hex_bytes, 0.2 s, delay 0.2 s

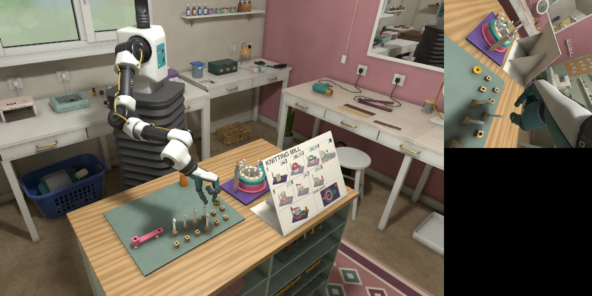R -28 726 869, 16 93 -33, 91 -1 42, 5, tips 15 32 125, 15 62 126, 6 44 74, -10 40 66, -21 39 60. Base. Camera 1672, 1 51 86, 100 -2 0

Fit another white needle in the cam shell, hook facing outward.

8217B18747A97CC734F2D800800800800800800800800800800800800800800800800800800
